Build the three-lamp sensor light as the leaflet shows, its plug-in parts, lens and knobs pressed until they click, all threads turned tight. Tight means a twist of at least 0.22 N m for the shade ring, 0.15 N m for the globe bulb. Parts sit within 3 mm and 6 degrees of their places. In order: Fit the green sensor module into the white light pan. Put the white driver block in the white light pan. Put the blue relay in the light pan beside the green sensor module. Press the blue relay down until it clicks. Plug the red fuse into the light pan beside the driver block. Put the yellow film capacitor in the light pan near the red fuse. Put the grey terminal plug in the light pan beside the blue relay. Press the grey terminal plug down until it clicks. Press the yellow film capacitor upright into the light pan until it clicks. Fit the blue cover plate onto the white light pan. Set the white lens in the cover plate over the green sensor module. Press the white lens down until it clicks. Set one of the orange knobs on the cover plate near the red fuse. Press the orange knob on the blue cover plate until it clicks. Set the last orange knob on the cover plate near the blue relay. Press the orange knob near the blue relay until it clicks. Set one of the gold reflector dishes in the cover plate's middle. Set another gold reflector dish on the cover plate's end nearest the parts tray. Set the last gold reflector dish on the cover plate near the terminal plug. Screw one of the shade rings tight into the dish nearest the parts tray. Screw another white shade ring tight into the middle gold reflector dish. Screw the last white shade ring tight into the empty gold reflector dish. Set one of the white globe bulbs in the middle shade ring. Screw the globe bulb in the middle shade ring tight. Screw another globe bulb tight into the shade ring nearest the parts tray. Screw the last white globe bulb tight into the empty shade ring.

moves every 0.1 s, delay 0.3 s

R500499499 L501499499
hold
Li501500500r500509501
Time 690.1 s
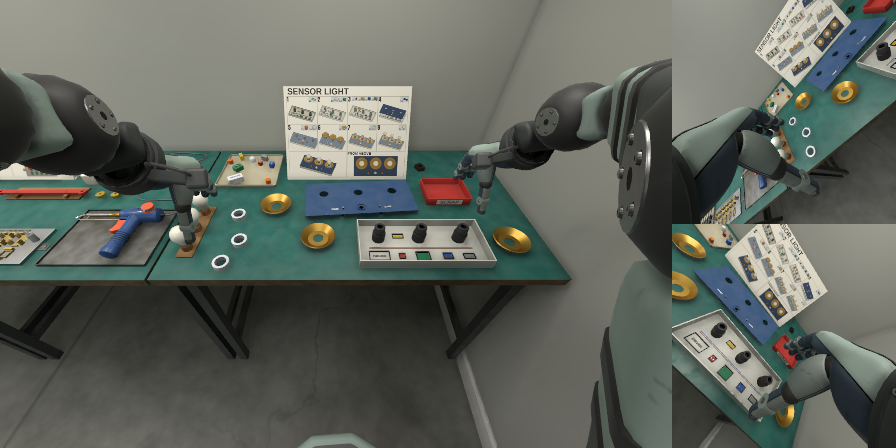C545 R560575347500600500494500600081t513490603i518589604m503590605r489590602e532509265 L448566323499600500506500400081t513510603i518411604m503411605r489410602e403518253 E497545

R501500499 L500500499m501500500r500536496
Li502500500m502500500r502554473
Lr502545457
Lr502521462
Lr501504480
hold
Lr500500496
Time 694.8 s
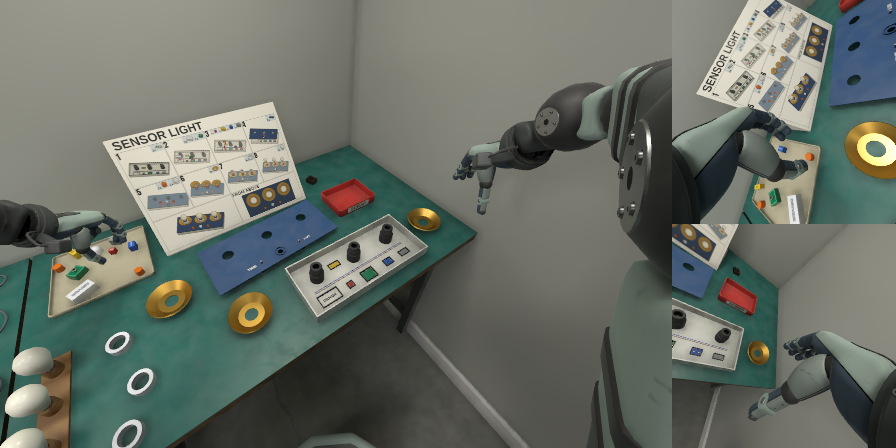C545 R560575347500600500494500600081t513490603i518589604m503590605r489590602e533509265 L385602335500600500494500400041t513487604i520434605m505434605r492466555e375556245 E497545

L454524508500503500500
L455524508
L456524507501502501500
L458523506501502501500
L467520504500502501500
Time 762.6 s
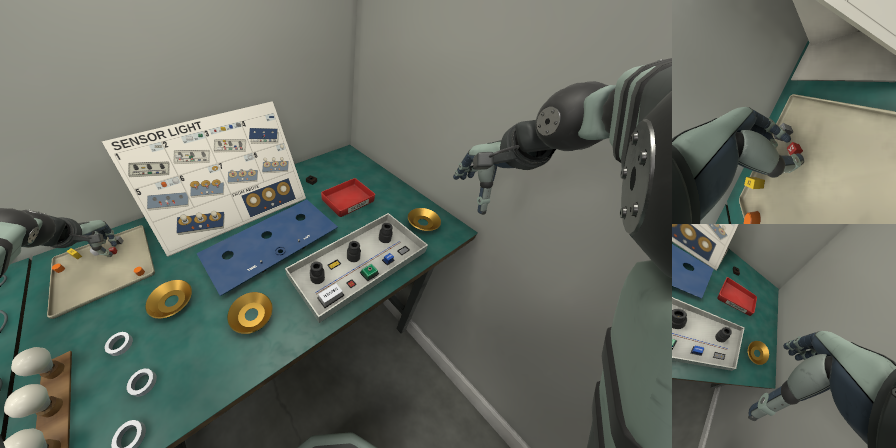C545 R560575347500600500494500600081t513490603i518589604m503590605r489590602e533509264 L352634362500600500523500403013t513478604i512443605m505463562r492466555e388565277 E497545

Lt500496500i500505500
Lt500496500i500505500
Lt500496499i500505499
Lt501486495i502513495m500500498r500500498
Lt502477490i504521490m500500497
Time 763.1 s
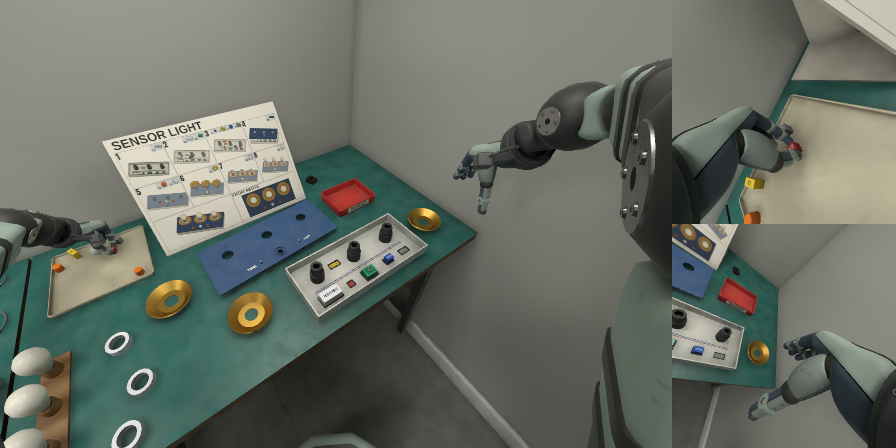C545 R560575347500600500494500600081t513490603i518589604m503590605r489590602e533509264 L352633362500600500523500403004t513472605i513449606m505463562r492466555e388565277 E497545

Lt503476489i505523488r500500497
L504492498500502500500t503475489i505524488m500500497
L508479496500504500500r500500498
L519476492500506500500m500500497r500500498
L536483486500509500500r500500498
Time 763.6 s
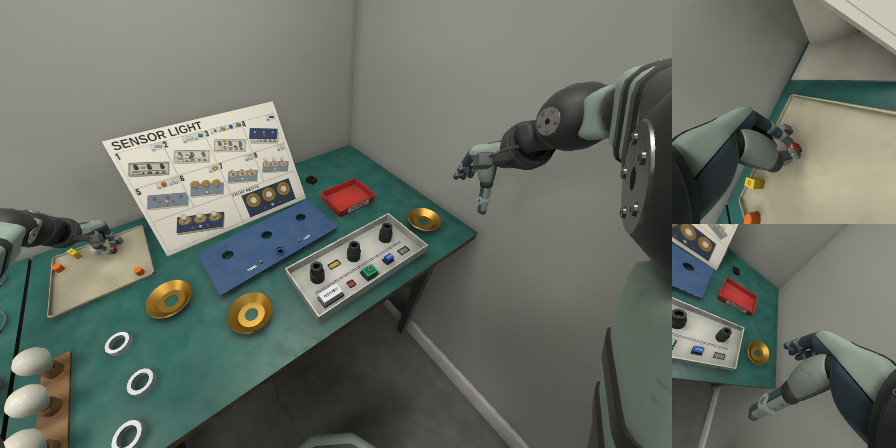C545 R560575347500600500494500600081t513490603i518589604m503590605r489590602e533509264 L352633362500600500523500403001t513470604i513451605m505463560r492466553e388565277 E497545

L548492482500510500500e486488472
L552494481500511500500m500500498r500500498e487493473
L553495481500511500500
L553495482500511500500
L552496482500511500500m500500498r500499498
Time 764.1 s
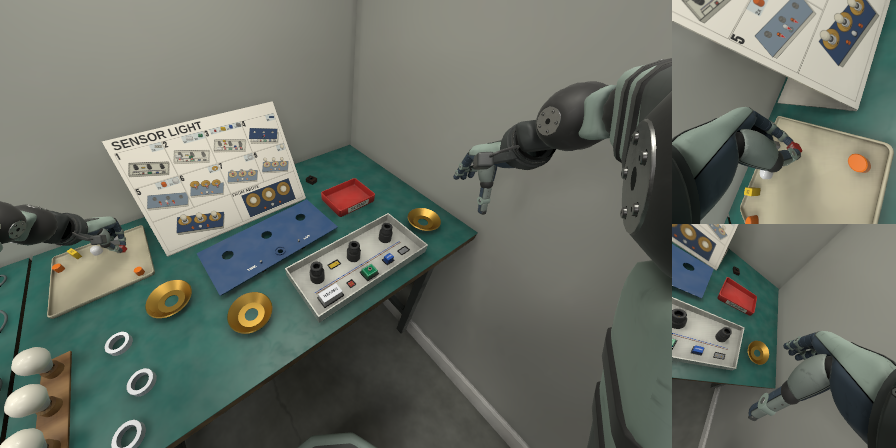C545 R560575347500600500494500600081t513490603i518589604m503590605r489590602e533508265 L368626356500600500509500400001t513470604i513451605m506463556r492466550e383557267 E497545

L552495481500511499500
L553495481499510499500
L552495482499510500500
L553495482500511500500m500499499r500499499e501497500
L552495483500511500500e502497503
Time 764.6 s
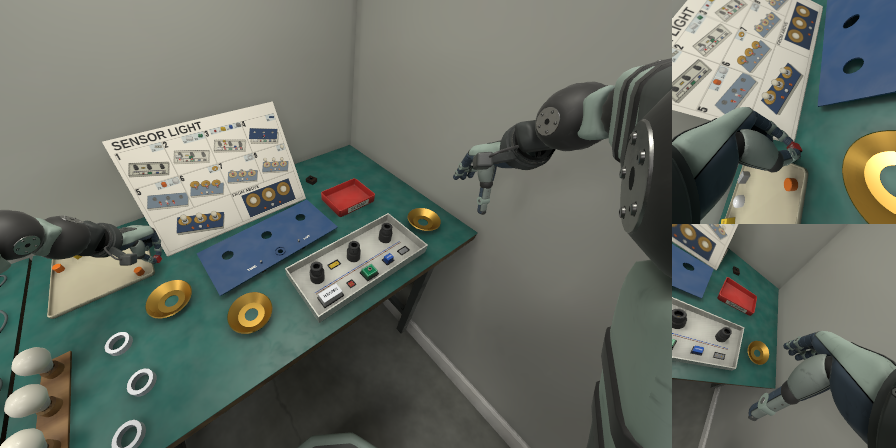C545 R560575347500600500494500600081t513490603i518589604m503590605r489590602e533509265 L392624347500600501490501400001t513470604i513451605m506463554r492465548e379555257 E497545

L553496485500511500500
L555495488500511499500
L555495491500511499500
L555495493500511500500
L555495495500511500500
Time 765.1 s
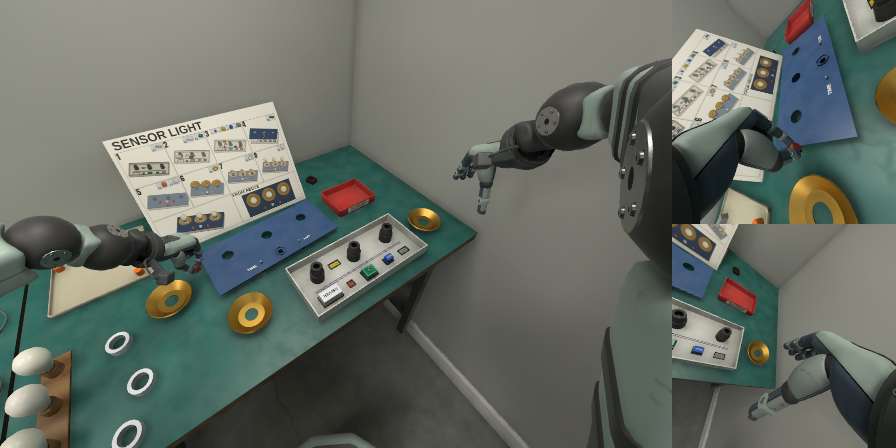C545 R560575347500600500494500600081t513490603i518589604m503590605r489590602e533509265 L422622338499600500469500405001t513470604i513451605m506462553r492464547e380552258 E497545

L555496497500511500500
L554496499500511499500
L555495501500511499500e529491529
L555495501500511500500e532493529
L555495501500511500500
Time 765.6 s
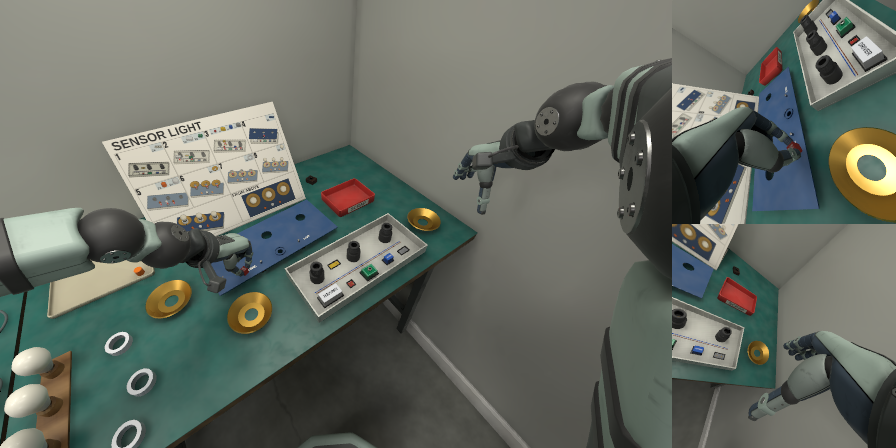C545 R560575347500600500494500600081t513490603i518589604m503590605r489590602e533509265 L451620336499600500451500413001t513470604i513451605m506462553r492464547e390543270 E497545

L554496501500511500500
L555498501500511499500
L554503501500511499500
L552509501500510500500
L550515500501510500500e539513524
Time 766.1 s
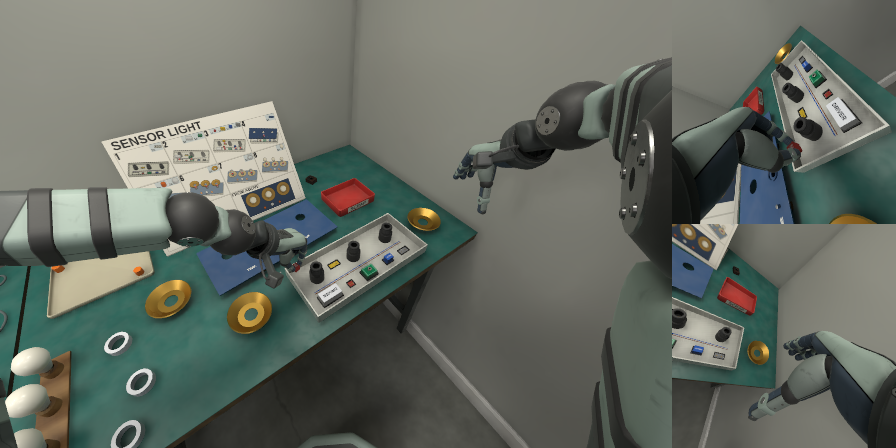C545 R560575347500600500494500600081t513490603i518589604m503590605r489590602e532509264 L479618336500600500434499425001t513470604i513451605m506462553r492464547e407538284 E497545

L546518500501510500500
L533521500500509500500
L518523500500506499500
L506519499501503499500
L500510499
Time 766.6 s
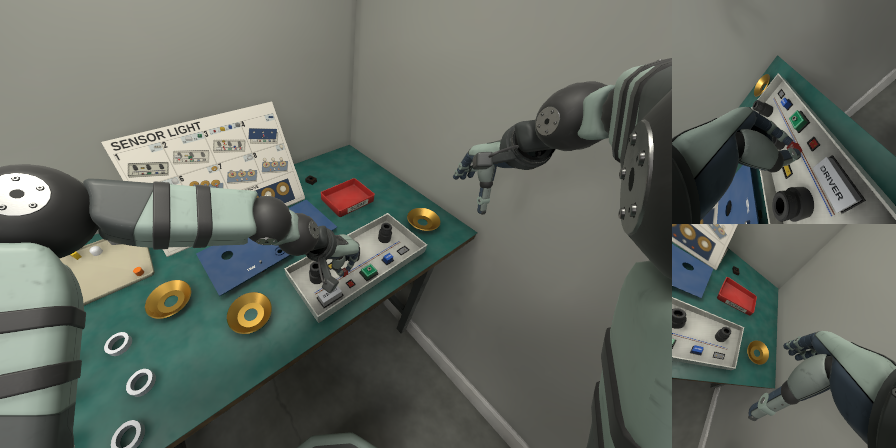C545 R560575347500600500494500600081t513490603i518589604m503590605r489590602e532509264 L505625337499600500422499438001t513470604i513451605m506462553r492464547e428542296 E497545

hold
L499499499500500500500
hold
hold
hold
hold
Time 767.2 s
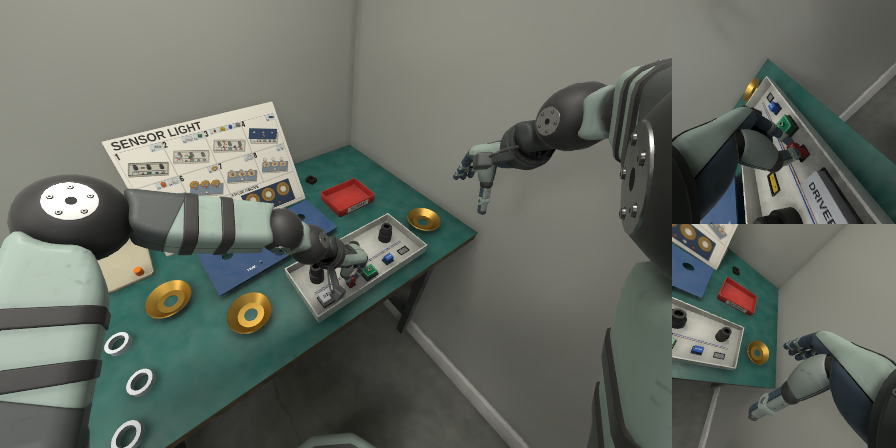C545 R560575347500600500494500600081t513490603i518589604m503590605r489590602e532509264 L508631337500600500419500441001t513470604i513451605m506462553r492464547e432547299 E497545

L499499499
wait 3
L498502499
L498505499
L498505498
L499504498
L500503499
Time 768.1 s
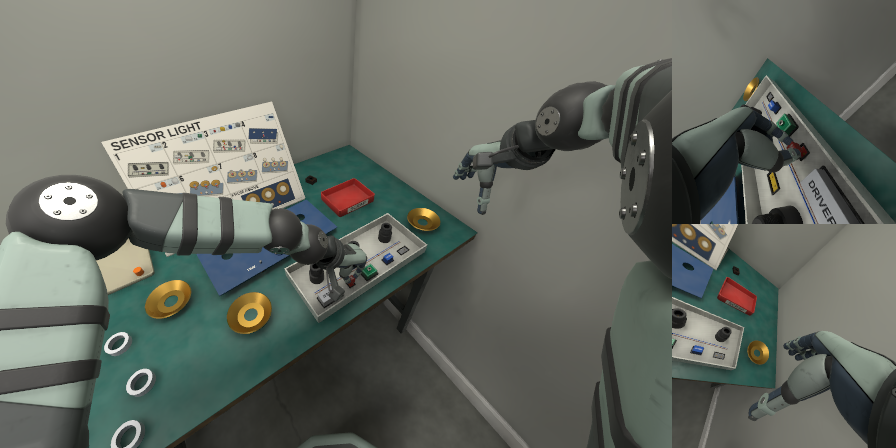C545 R560575347500600500494500600081t513490603i518589604m503590605r489590602e532509264 L507632337500600500419500441001t513470604i513451605m506462553r492464547e432547299 E497545

L500503499
hold
hold
L499504500t504468483i506530482
L499507500t504467482i507532481
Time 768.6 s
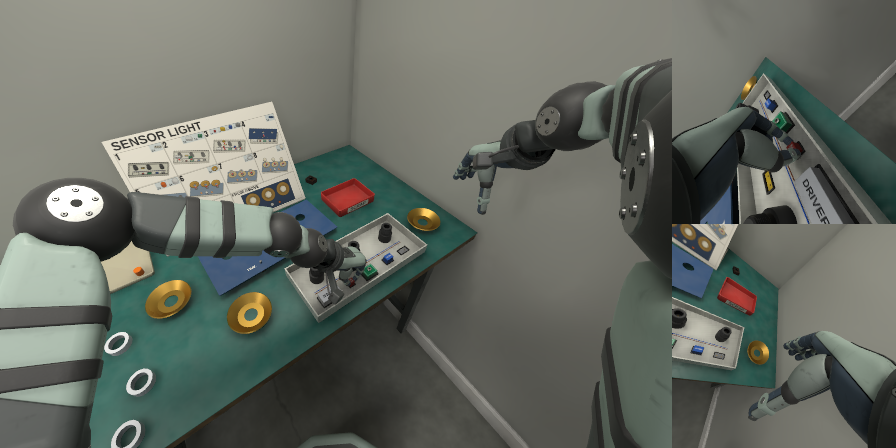C545 R560575347500600500494500600081t513490603i518589604m503590605r489590602e532509265 L507634337500600500419500441001t513470604i513451605m506462553r492464547e432548300 E497545

L499510499t505466481
L499512500
L499513500
L499513500
L499506500
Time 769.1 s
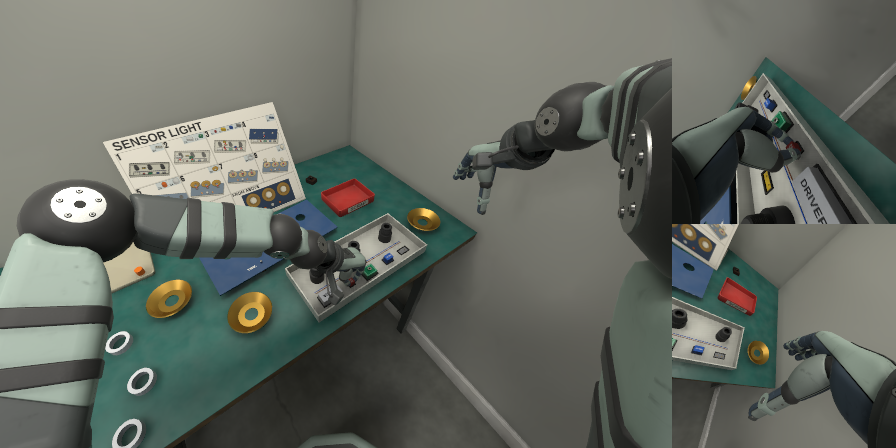C545 R560575348500600500494500600081t513490603i518589604m503590605r489590602e533509265 L507634338501600501419501441001t513470604i513452605m506462553r492464547e432549301 E497545

L499500499
L499499499
hold
hold
hold
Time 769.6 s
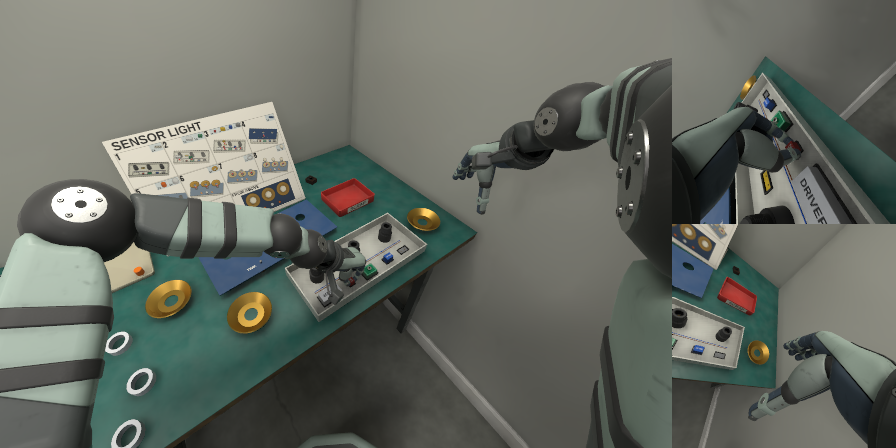C545 R560575348500600499494500600081t513490603i518589604m503590605r489590602e532509265 L507634338500600500419500441001t513471604i513452605m506462553r492464547e432549300 E497545

Lt503473488i505525487
L499501499t501490497i502509497
Lt500501500i500499500
L499500499
Lt500501500
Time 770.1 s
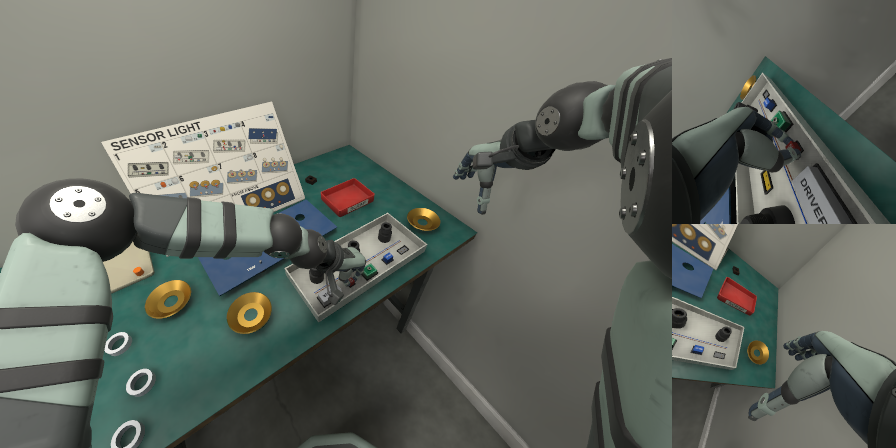C545 R560575347500600500494500600081t513490603i518589604m503590605r489590602e532509264 L507634337500600500419500441001t513471604i513452605m506462553r492464547e432548300 E497545

L500497499i500500499
L499486499t500503500i500498500
L495475501t500506500i499495500m500501502r500501503e492489494
L483471507t500505500i499495500m500501503r500502505
L471472513t500502500i500497500m500501506r500502507
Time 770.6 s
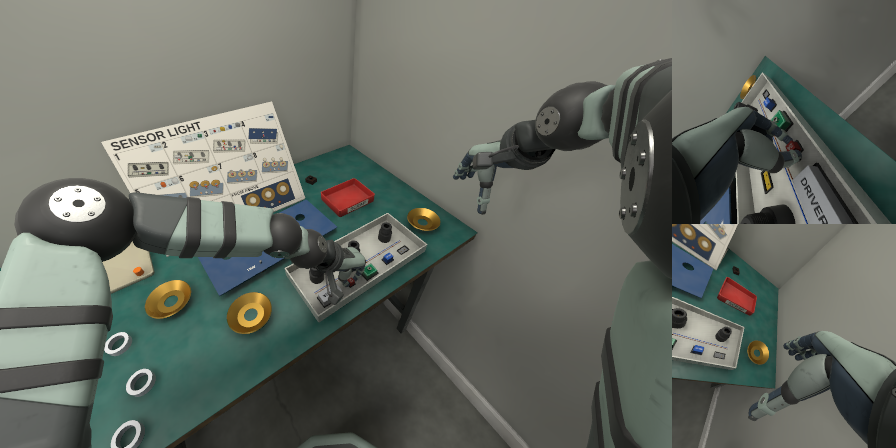C545 R560575347500600500494500600081t513490603i518589604m503590605r489590602e532509264 L507634337500600500419500441005t513473605i513449605m506462553r492464547e432548300 E497545

L462474517m500500504
L461476518r500500504
L461476518i500501500m500500502
L462477517
L466479516
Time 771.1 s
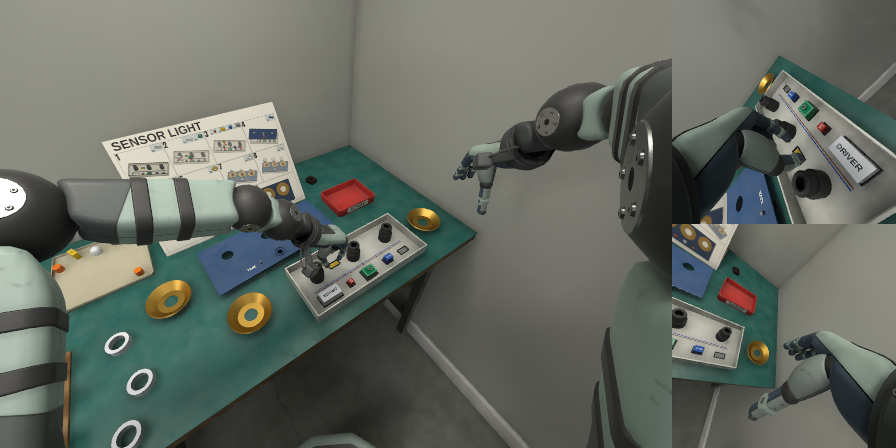C545 R560575347500600500494500600081t513490603i518589604m503590605r489590602e532509264 L494620343500600500419500441011t513477605i513444605m506463558r492466554e423542294 E497545

L472483513m500500502
L484490507
L494496502
Lm499500502
hold
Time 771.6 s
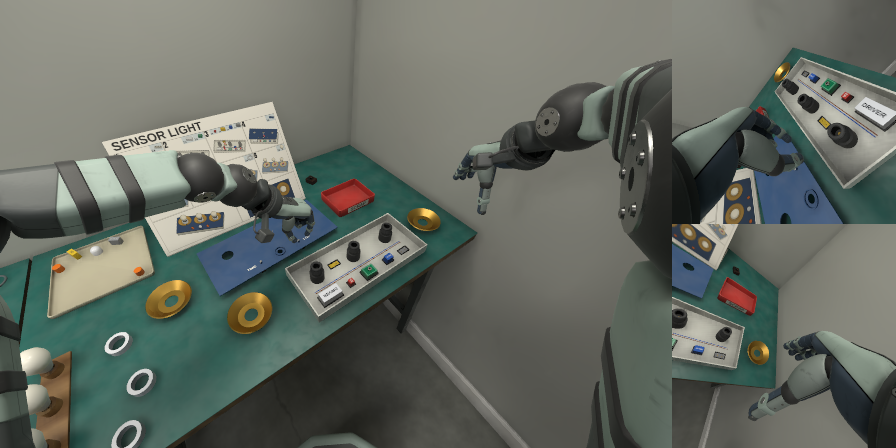C545 R560575347500600500494500600081t513490603i518589604m503590605r489590602e533509264 L477609352500600500419500441010t513477605i513445605m506463560r492466555e413539288 E497545

hold
hold
hold
L501500498
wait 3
Lt500501500i500498500
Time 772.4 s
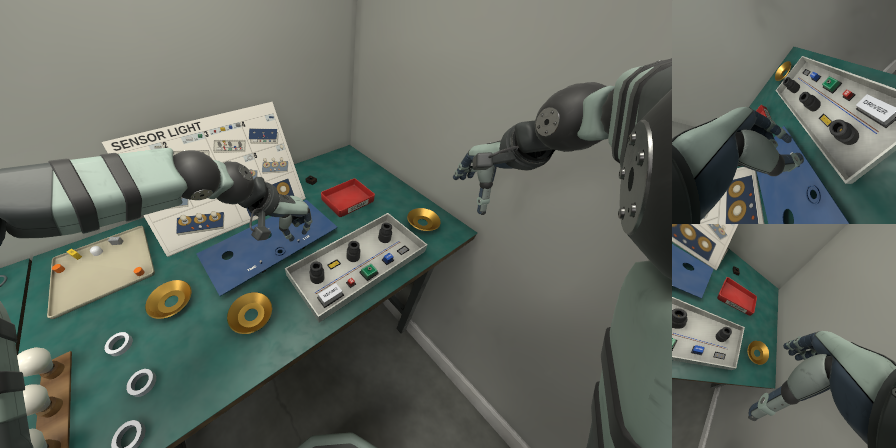C545 R560575347500600500494500600081t513490603i518589604m503590605r489590602e532509264 L477609352500600500419500441010t513477605i513445605m505463563r492466555e413538288 E497545

Lt500508502i500490502m500499510
Lt499520502i501479502m499492527
Lt500528499i503474500m499469539
Lt500525497i504477497m500450532
Li506486497m501461516
Lt500508498m502473503
Lm501489499
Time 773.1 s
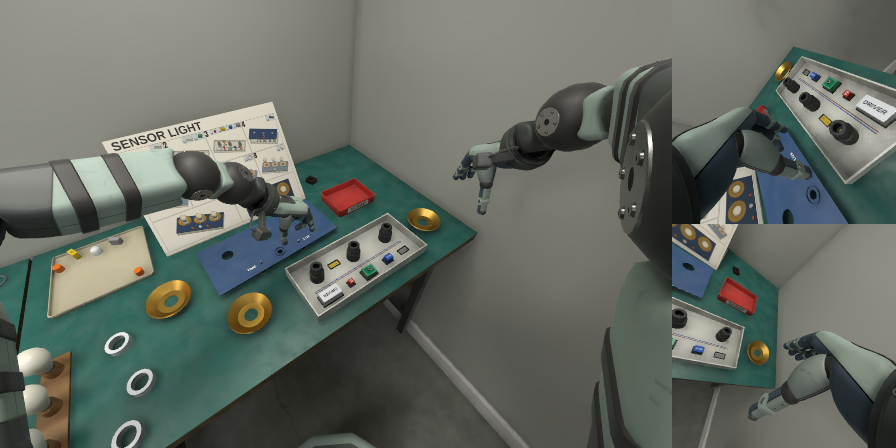C545 R560575347500600500494500600081t513490603i518589604m503590605r489590602e532509264 L477609352500600500419500441042t512494607i514425607m504456590r492466555e413538288 E497545

hold
Re504500500
Re509497496
Re513495494
L501499499
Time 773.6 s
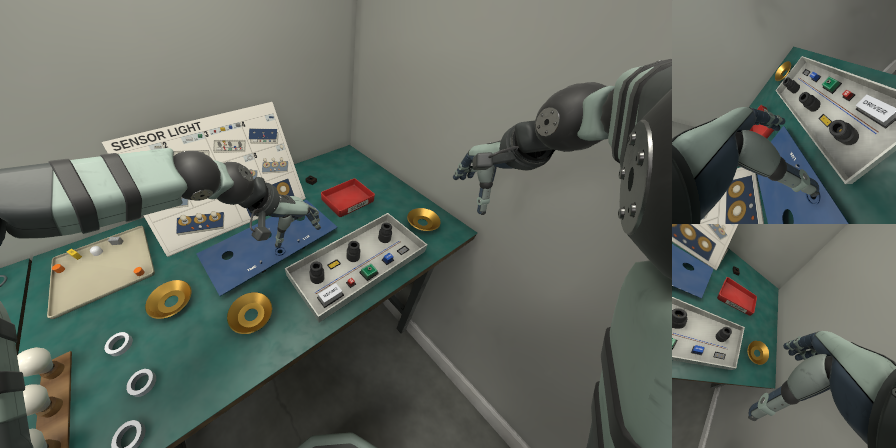C545 R560575347500600500494500600081t513490603i518589604m503590605r489590602e532509264 L477609352500600500419500441081t512510603i520411604m505411605r492466555e413538288 E497545

hold
hold
hold
B503501500
B511503501
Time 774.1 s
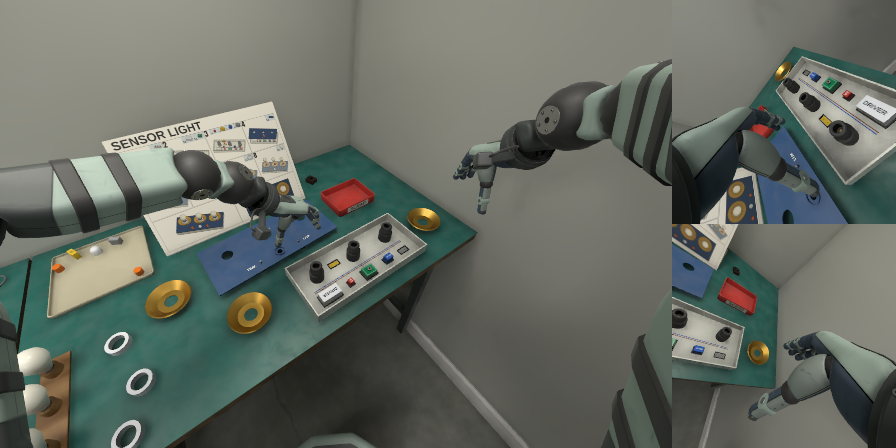C545 R560575347500600500494500600081t513490603i518589604m503590605r489590602e536507262 L477609352500600500419500441081t512510603i520411604m505410605r492466555e413538288 E497545

B523505502
B534507502
B543510503
B548511504
B549511504
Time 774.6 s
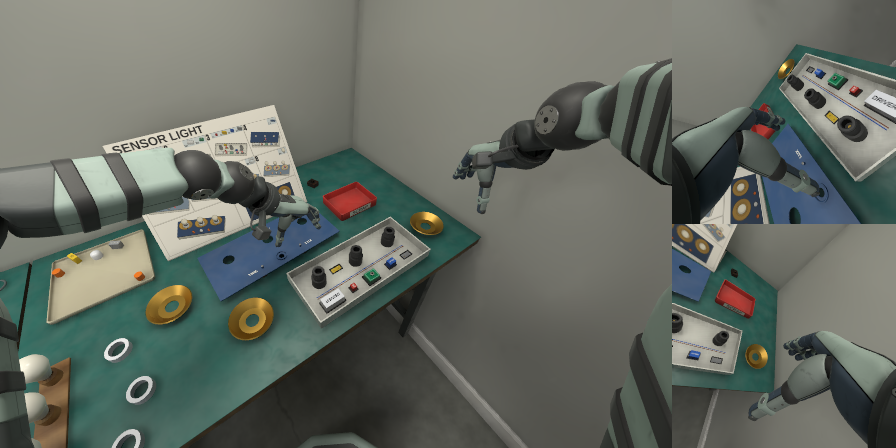C545 R560574348500600500494500600081t513490603i518589604m503590605r489590602e536507263 L477609353500600500419500441081t512510603i520411604m505410605r492466555e413539288 E497545

B545510503
B539509502
B530507502
B520505502
hold
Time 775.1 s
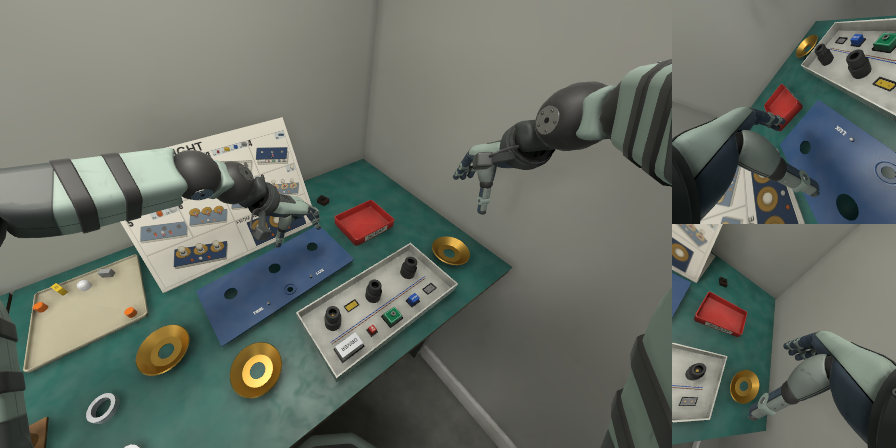C545 R560575347500600499494501600081t513490603i518589604m503590605r489590602e537507259 L477610352500600500419500441081t512510603i520411604m505410605r492466555e414538285 E497545

hold
hold
hold
hold
hold
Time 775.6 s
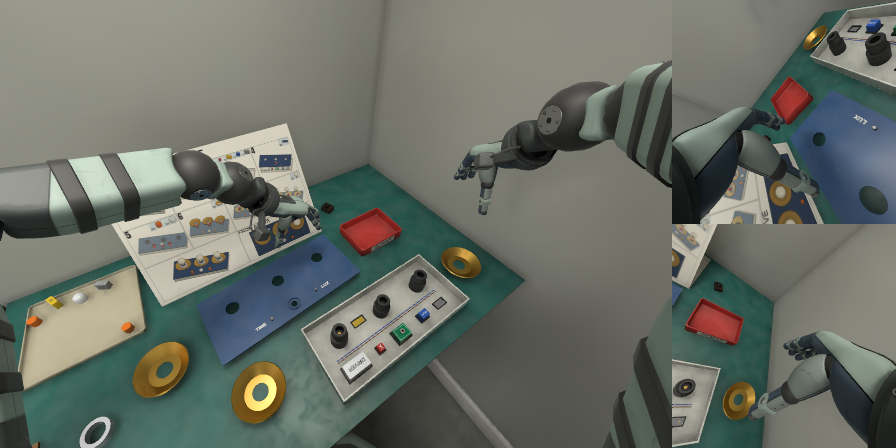C545 R560575347500600500494500600081t513490603i518589604m503590605r489590602e536507261 L477609351500600500419500441081t512510603i520411604m505410605r492466555e413538287 E497545

hold
hold
hold
E510504
R500500500 E535512
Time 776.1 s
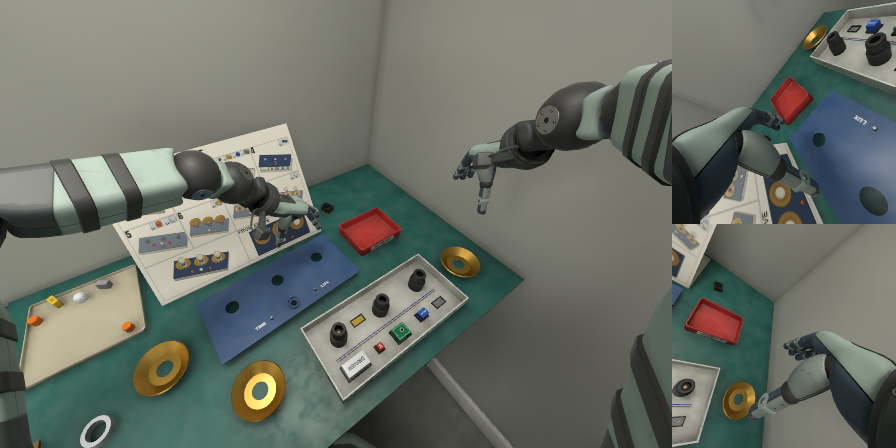C545 R560575347500600499494501600081t513490603i518589604m503590605r489590602e536507262 L477610352500600500419500441081t512510603i520411604m505410605r492466555e413538287 E497545

E565522
L500500499 E587530
E589531
E567524
hold
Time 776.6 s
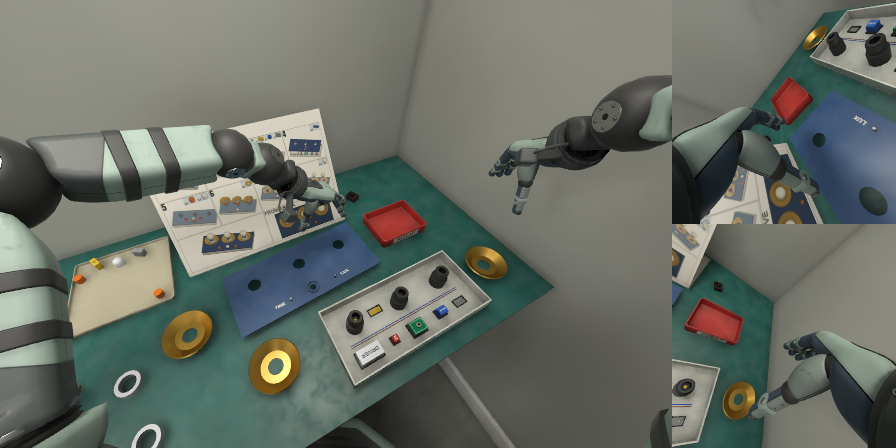C548 R578574337500600500510500600081t513490603i518589604m503590605r489590602e540506257 L496608354500600500411500455081t512510603i520411604m505410605r492466555e423537301 E506548

hold
hold
hold
hold
hold
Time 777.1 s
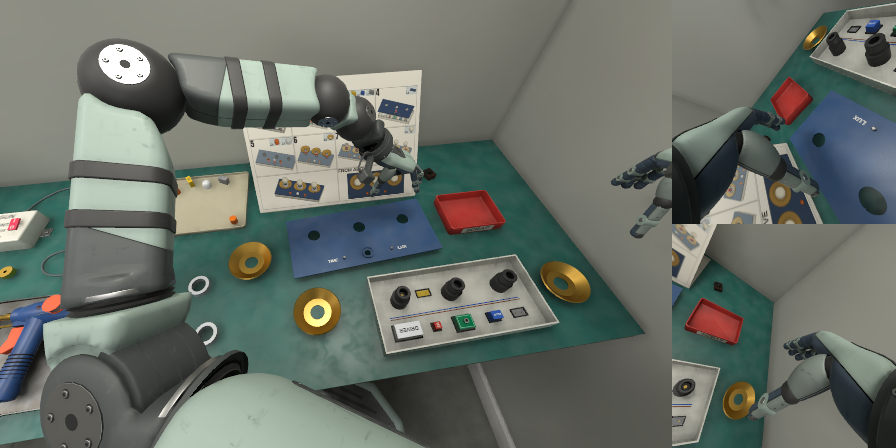C554 R604572312499600500537500593081t513490603i518589604m503590605r489590602e546504245 L530607352500600500402500481081t512510603i520411604m505410605r492466555e445536321 E522554

L498499499m500501500
L486499500500499500500t500497501i500504501m500504500
L471499500500497500500t500493501i500507501m500507500
L458498500500496500500t500490501i500510501m500510500
L450497500500496500500t500489500i500510500m500511500
L447497501500496500500t500489500i500510500m500511500
L447498501500496500500t500489500i500510500m500511500
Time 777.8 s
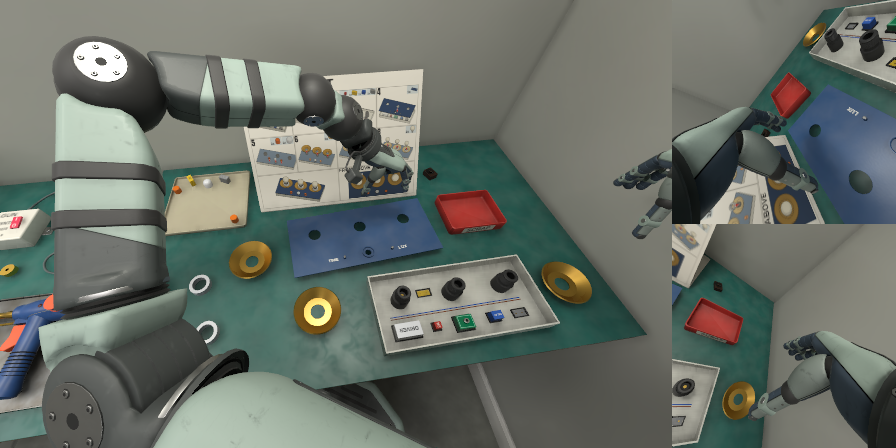C554 R604572312499600500537500593081t513490603i518589604m503590605r489590602e545504245 L523607352500600500402500479077t512506604i520417606m505416605r492466555e440535320 E522554

L447498500500495501500t500489500i500511500m500511500e457510484
L448497500500495501500t500489500i500511500m500511500
L448498501500495500500t500489500i500511500m500511500
L447498501500496500500t500490500i500505500m500505500
L447497501500496501500t500497500i500505500m500505500
